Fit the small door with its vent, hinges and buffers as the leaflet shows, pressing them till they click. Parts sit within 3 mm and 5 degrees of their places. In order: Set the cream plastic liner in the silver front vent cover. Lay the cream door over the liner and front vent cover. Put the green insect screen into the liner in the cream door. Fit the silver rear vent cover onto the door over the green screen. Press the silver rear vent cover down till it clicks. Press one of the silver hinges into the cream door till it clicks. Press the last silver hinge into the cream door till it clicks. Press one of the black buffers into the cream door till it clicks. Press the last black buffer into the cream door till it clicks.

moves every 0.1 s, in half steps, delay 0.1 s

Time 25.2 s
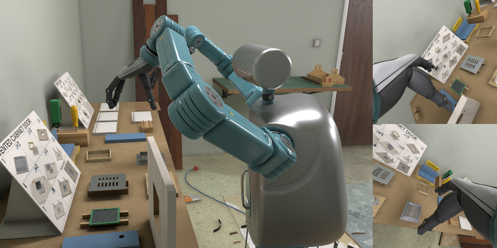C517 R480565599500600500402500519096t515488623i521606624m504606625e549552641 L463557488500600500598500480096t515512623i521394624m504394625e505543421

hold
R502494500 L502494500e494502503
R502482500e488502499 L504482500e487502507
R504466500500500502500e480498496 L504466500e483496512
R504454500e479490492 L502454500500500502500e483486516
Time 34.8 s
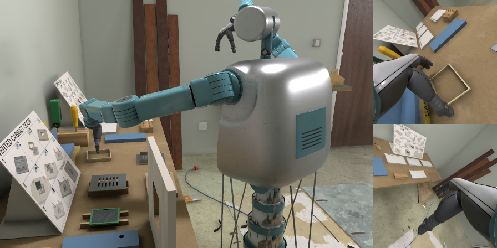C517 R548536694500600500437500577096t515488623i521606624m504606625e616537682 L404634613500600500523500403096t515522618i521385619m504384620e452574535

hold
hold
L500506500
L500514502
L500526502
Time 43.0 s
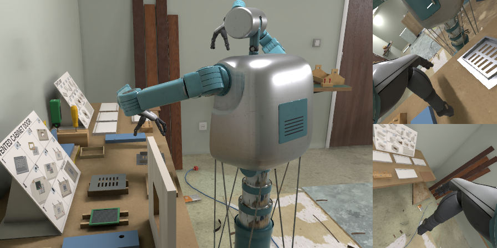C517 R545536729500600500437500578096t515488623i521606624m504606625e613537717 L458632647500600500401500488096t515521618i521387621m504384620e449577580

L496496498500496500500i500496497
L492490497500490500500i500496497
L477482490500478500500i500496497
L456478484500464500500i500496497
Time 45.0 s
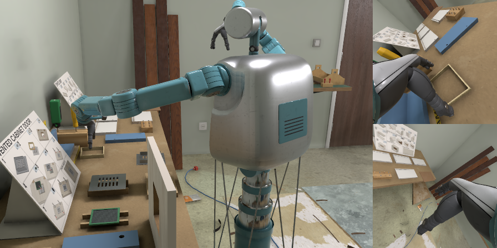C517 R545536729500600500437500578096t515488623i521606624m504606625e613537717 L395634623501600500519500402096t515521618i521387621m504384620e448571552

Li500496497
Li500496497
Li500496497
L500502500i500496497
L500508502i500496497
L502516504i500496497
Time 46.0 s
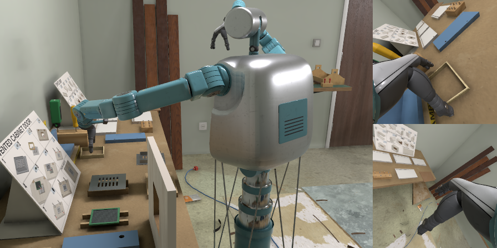C517 R545536729500600500437500578096t515488623i521606624m504606625e613537717 L395639623500600500521500402096t515521618i521387621m504384620e448574553

L500524500i500496497
L500514500i500496497
L500506500i500496497
Li500496497
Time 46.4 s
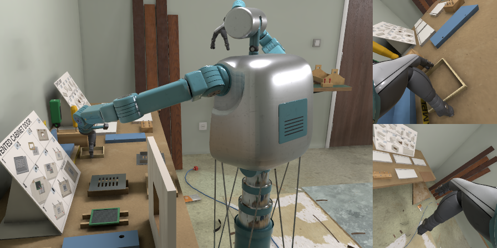C517 R545536729500600500437500578096t515488623i521606624m504606625e613537717 L395645623500600500521500402096t515521618i521387621m504384620e449576555

L500500500i500496497
Li500496497
Li500498498
Lt500494503i500513504m500506503
Lt500489506i500518504m500511506
Lm500511505
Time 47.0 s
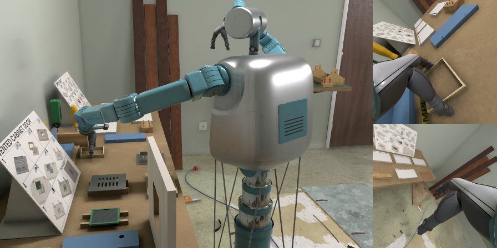C517 R545536729500600500437500578096t515488623i521606624m504606625e613537717 L395645623500600500521500402096t515520618i521392623m504386620e449576555

Lt500497502i501500500m500511503
Lt500502498i500494499m500511500
Lt500494502i500505501m500499500
Lt500488504i500509501m500498500
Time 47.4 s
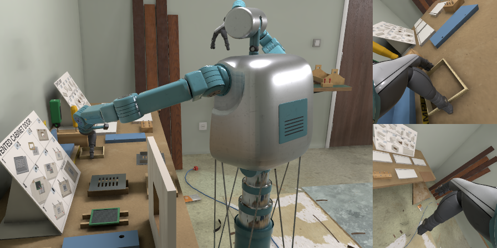C517 R545536729500600500437500578096t515488623i521606624m504606625e613537717 L395645623500600499521499402096t515518621i521398625m504400625e449576555

Lt500486505i500509501
L500498500
L500494500t501490503
L502486500500502500500m500501500
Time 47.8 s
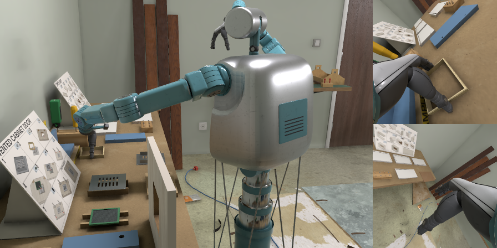C517 R545536729500600500437500578096t515488623i521606624m504606625e613537717 L395645623500600499521499402096t515515622i521400625m504398625e449576555

L506476499500504500500
L518470496502512500500
L532466493502524500500e500478474
L551470489500538500500
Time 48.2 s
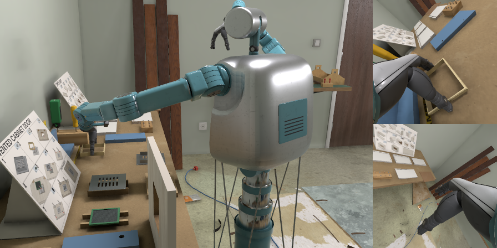C517 R545536729500600500437500578096t515488623i521606624m504606625e613537717 L396640623500600500517500401096t515514622i521400625m504398625e449574553

L567474486500550500500
L579482483500556500500
L583488483500558500500
L585492482500560498500
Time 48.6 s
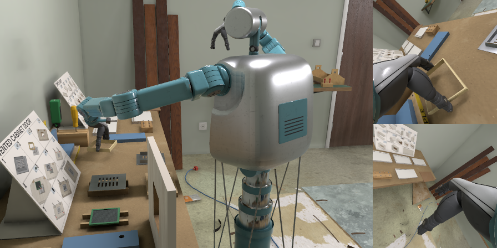C517 R545536729500600500437500578096t515488623i521606624m504606625e613537717 L409635620499600500484500401096t515514622i521400625m504398625e449571546

L585494484500560498500
L585496484500560498500
L585498482498560498500
L585500482498560500500
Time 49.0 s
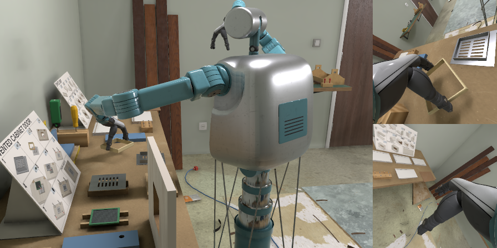C517 R545536729500600500437500578096t515488623i521606624m504606625e613537717 L427633617499600500444500417096t515514622i521400625m504398625e450570542

L585504482500560500500
L585508482500558498500e498498502
L585510482500558498500
L577512485500556498500
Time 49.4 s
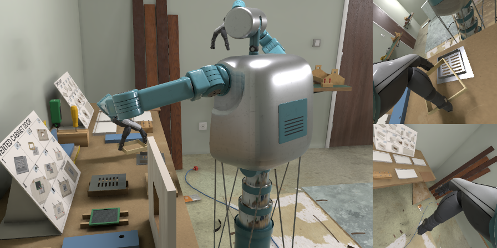C517 R545536729500600500437500578096t515488623i521606624m504606625e613537717 L445634613499600500415499448096t515514622i521400625m504398625e451569542

L569514488498550498500
L553512489498538500500
L535508493500524500500t501492503i499509502
L518504496500512500500
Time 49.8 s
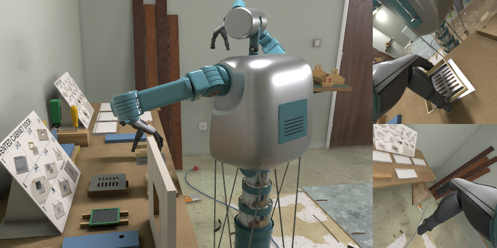C517 R545536729500600500437500578096t515488623i521606624m504606625e613537717 L460637611499600500402499482096t515514622i521400625m504398625e450571544

L506502499
Li499511501m500501500
Lt499492502i500505499m500503500
hold
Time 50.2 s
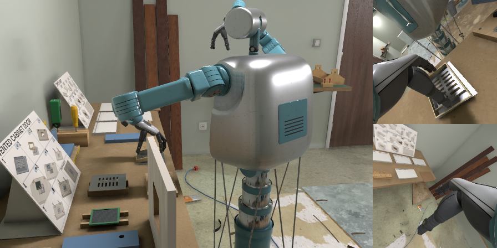C517 R545536729500600500437500578096t515488623i521606624m504606625e613537717 L462637610499600500401499487090t516508624i520408627m504399625e450572544

Lt499498499i501495499m500505500
Lm500505500
Lt500500499
Lt500506499i500491500m500494500
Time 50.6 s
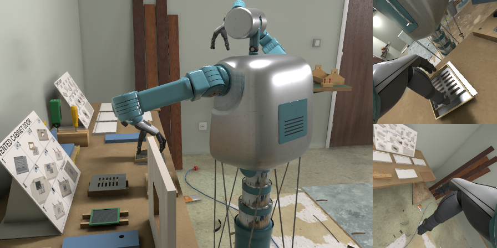C517 R545536729500600500437500578096t515488623i521606624m504606625e613538717 L462637610499600500401499487081t515502625i521408625m504404625e450572544

L498500500500500498500t500511498i500487498m500487499
L494498501499502494500t500515495i500484495m500483496
L492496501501502490500t500514494i500486494m500486495
L490496501501502488500m500491496
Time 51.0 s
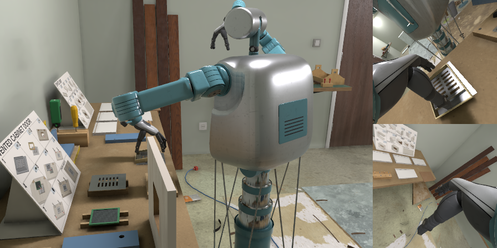C517 R545536729500600500437500578096t515488623i521606624m504606625e613538717 L461637610501600500401501487096t515513623i521394623m504393624e450572545

L488496499501502488500
L488496499501502488500i500499499
L488496499501502488500
L490496501501502490500
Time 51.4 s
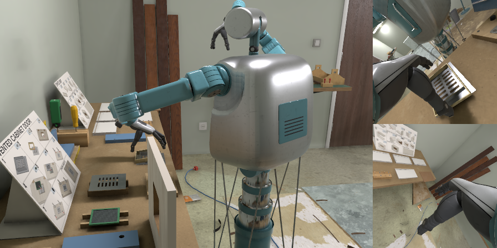C517 R545536729500600500437500578096t515488623i521606624m504606625e613538717 L459636610510600501401510489096t515522618i521385619m504384620e450573546

L492498501501502492500
L494498501
hold
hold
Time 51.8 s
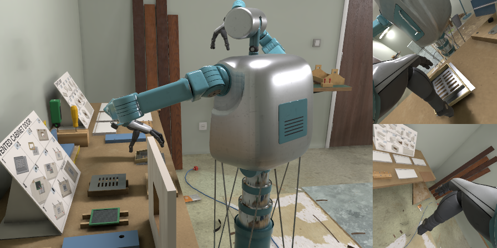C517 R545536729500600500437500578096t515488623i521606624m504606625e613538717 L458636610516599501402516490096t515522618i521385619m504384620e450574548

hold
L500504500
L500508500
L500516498498500500500
L502522498
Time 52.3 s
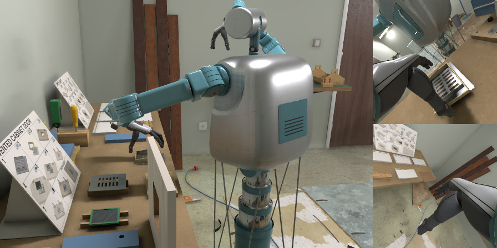C517 R545536729500600500437500578096t515488623i521606624m504606625e613538717 L458637610516599501402516490096t515522618i521385619m504384620e450575548

L502524500
L500522500
L500516500
L500510500
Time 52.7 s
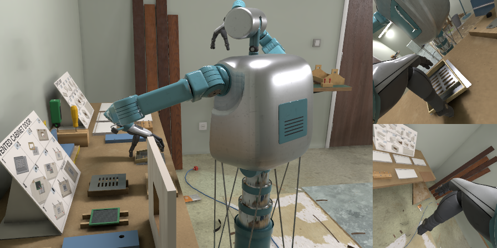C517 R545536729500600500437500578096t515488623i521606624m504606625e613538717 L458641610516599501402516490096t515522618i521385619m504384620e450577549

L500504500500498500500
hold
hold
Lt500495502i500503502m500504502
Lt500490505i500508505m500509505
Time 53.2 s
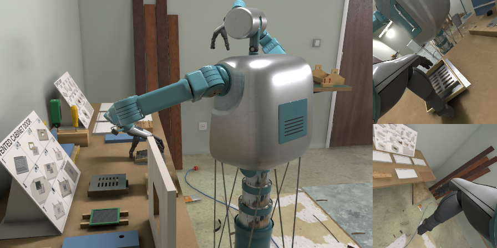C517 R545536729500600500437500578096t515488623i521606624m504606625e613537717 L458642610516599501402516489096t515522618i521385619m504384620e450577549

Lt500489505i500512506m500513504
Lt500490504i500514504m500512503
Lt500491502i500512502m500511501
Lt500501500i500499500m500503501
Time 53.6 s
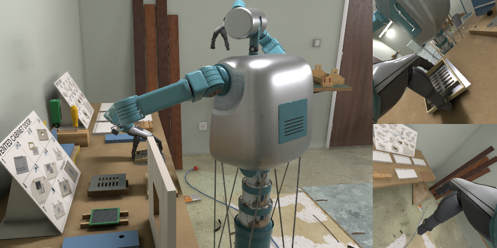C517 R545536729500600500437500578096t515488623i521606624m504606625e613537717 L458642610516599501402516489096t515512623i521396624m504396625e450577549

Lt500496501i500498501m500503501
Lt500492502i500501501
Li500505501
L500498500m500504500
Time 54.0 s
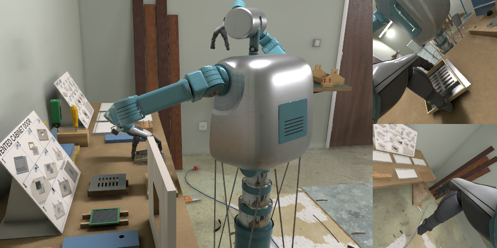C517 R545536729500600500437500578096t515488623i521606624m504606625e613537717 L458642610516599501402516489096t515513622i521396625m504398625e450577549

L500496500i500503501
L500490500
L504486500500500504500
L510484501499500510500
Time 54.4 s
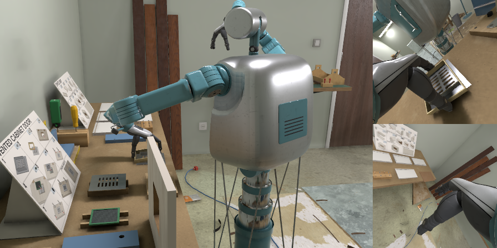C517 R545536729500600500437500578096t515488623i521606624m504606625e613538717 L458641610516599501402516489096t515513622i521397625m504399625e450577549

L514486503499498514500
L516490503499498516500
L516492501499496516500
L514494501499498512500
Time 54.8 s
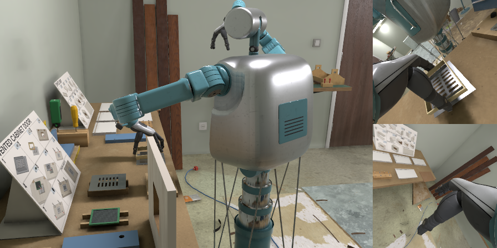C517 R545536729500600500437500578096t515488623i521606624m504606625e613537717 L460638611507600500401507488096t515513622i521397625m504399625e450574546

L510496501499498508500
hold
hold
hold
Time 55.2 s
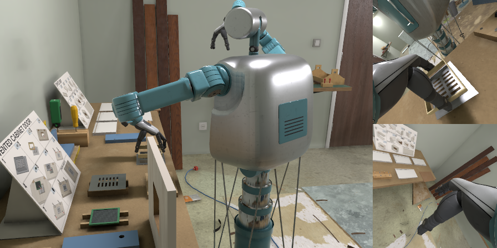C517 R545536729500600500437500578096t515488623i521606624m504606625e613537717 L462637611500600500401500486096t515513622i521397625m504399625e450573545

L500502500
L502506500498500498500
L502510500
L502514500496500498500
L500518502
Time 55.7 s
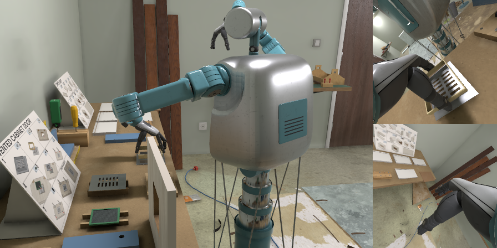C517 R545536729500600500437500578096t515488623i521606624m504606625e613538717 L462638611501600499401501486096t515513622i521397625m504399625e450573545

L500518502
L500518500
L500516500
L500512500
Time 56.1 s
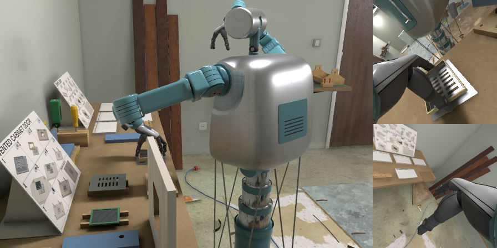C517 R545536729500600500437500578096t515488623i521606624m504606625e613537717 L462642611501600497401501486096t515513622i521397625m504399625e450575547

L500506500
hold
hold
Lt500493502i500501500m500502500
Lt500498501m500501500
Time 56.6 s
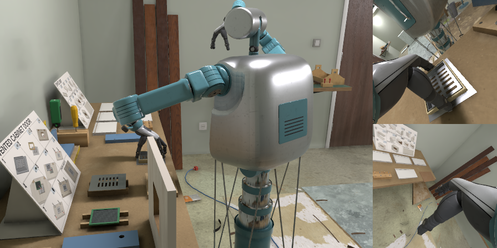C517 R545536729500600500437500578096t515488623i521606624m504606625e613537717 L462644611501600497401501486096t515514622i521397625m504399625e451576547

Lt500501500i500499500m500499500
Lm500498500
L500500500t501500500i500496499m500497500
Lt500501500i500496499m500497500
Lt500504498i500494497m500494499
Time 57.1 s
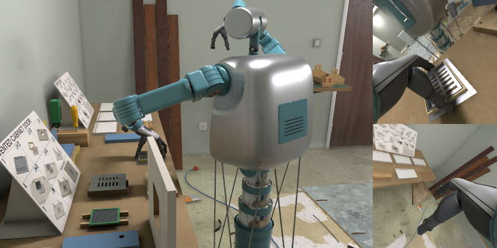C517 R545536729500600500437500578096t515488623i521606624m504606625e613538717 L462644611501600497401501486096t515516622i521395624m504396625e451576547

Lt500507496i500489494m500490496
Lt500506496i500488493m500490495
Li500491495m500493496
Lt500500499i500495497
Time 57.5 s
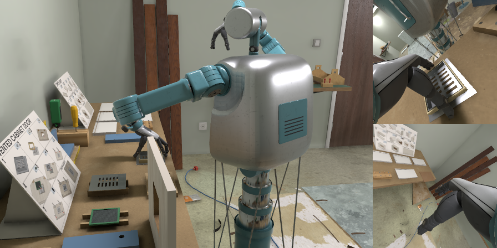C517 R545536729500600500437500578096t515488623i521606624m504606625e613538717 L462644611501600497401501486096t515523618i521387621m504386621e451576547

Li500497497
Li500497497
Li500497497
Li500496497
L500498500i500496497
L500496500i500496497
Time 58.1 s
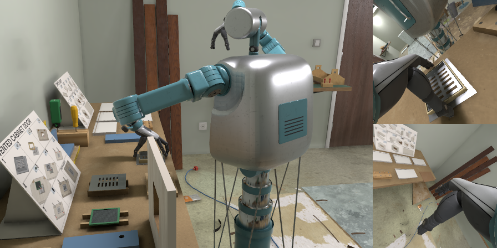C517 R545536729500600500437500578096t515488623i521606624m504606625e613537717 L462644611501600497401501486096t515522617i521387621m504384620e451576547

L500492500i500496497
L500486500i501496497
L500476500i501496497
L500470500i500496497
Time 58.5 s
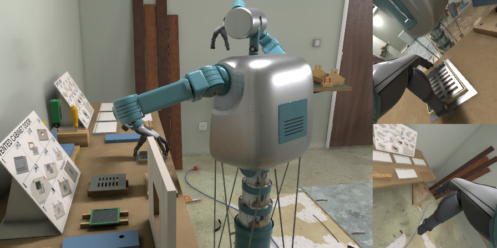C517 R545536729500600500437500578096t515488623i521606624m504606625e613538717 L462642611501600497401501486096t515522617i521387621m504384620e450575547

L500474500i500496497
L500482500i500496497
L500490500i500496497
Li500497497
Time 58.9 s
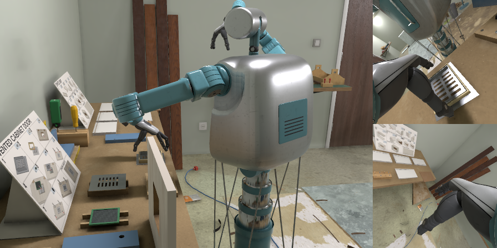C517 R545536729500600500437500578096t515488623i521606624m504606625e613537717 L462637611501600497401501486096t515522617i521387621m504384620e450573546

Li500497497
Li501496497
Li501496497
L500496500t500495503i500512504m500506503
L500486500t500490506i500518504m500512505
L500468500t500489506m500512505
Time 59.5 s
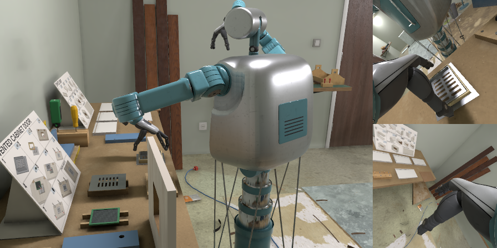C517 R545536729500600500437500578096t515488623i521606624m504606625e613538717 L462636611501600497401501486096t515521618i521391623m504385621e450573546

L500448500t500491504i500510500m500511503
L500430500t500489502i500509499m500510501e495470494
L500414500t500489501i500511500m500512500
L500406500t500488501i500511500m500511500
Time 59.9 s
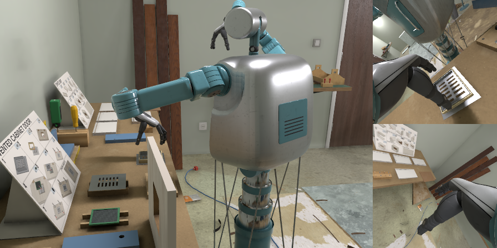C517 R545536729500600500437500578096t515488623i521606624m504606625e613537717 L462626611501600497401501486089t515509624i521410626m504401626e450569544

L500406500t500492499i500512500m500512500
L500406500t500493499i500510500m500512500
L500404500t500491500i500505500m500512500
L500404502t500489500i500503500m500511500
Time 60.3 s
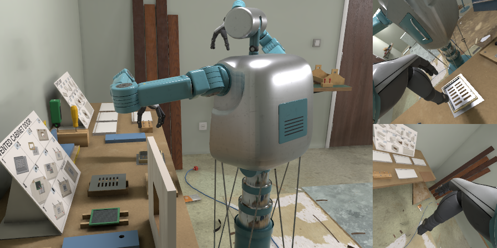C517 R545536729500600500437500578096t515488623i521606624m504606625e613537717 L462606611501600497401500486061t515496625i521424625m504416626e449564544

L500406502t500490500m500505500
L500406500t500490500m500504500
L500404500t500499500i500502500
L500410500t501496499i500505499m500504499e492472525
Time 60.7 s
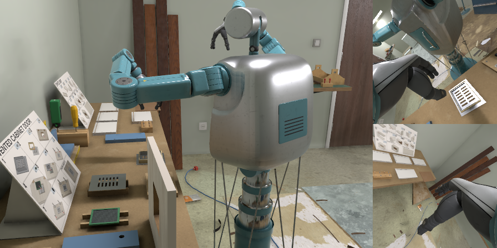C517 R545536729500600500437500578096t515488623i521606624m504606625e613537717 L462586611501600497401501486042t515484625i521427625m504425626e447560547

L500422500t500497500i501500500m500501500
L500440500t500495500i500501500m500501500
L500460500t500498500i500497500m500499500
L500478500i500498500
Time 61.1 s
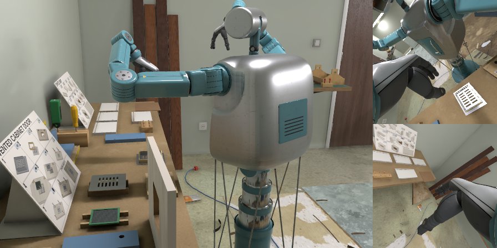C517 R545536729500600500437500578096t515488623i521606624m504606625e613537717 L462569611501600497401501486036t515480625i521429625m504428625e446555552

hold
hold
hold
B499501500
B495504502
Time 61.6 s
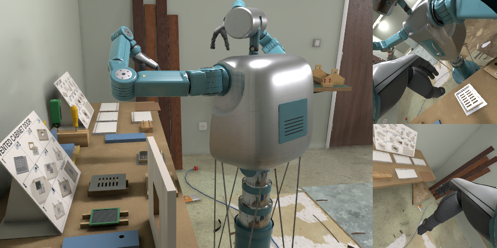C517 R545536729500600500437500578096t515488623i521606624m504606625e613537717 L462566611501600497401501486037t515479624i521427625m504427625e446554553

B488509504
B482514506
B476518507
B470522509
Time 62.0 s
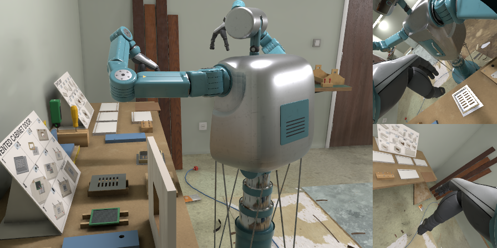C517 R543536723500600500436500577096t515488623i521606624m504606625e612537712 L462567604501600497401501485037t515479624i521427625m504427625e446554546

B465526511
B461530513
B456533514
B452535515
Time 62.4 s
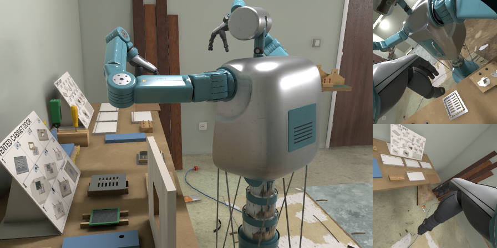C517 R540536704500600500434500575096t515488623i521606624m504606625e609537694 L463567582501600497402501482037t515479624i521427625m504427625e449554523

B449537516
L502498500 B447539516
B445541517
B444542518
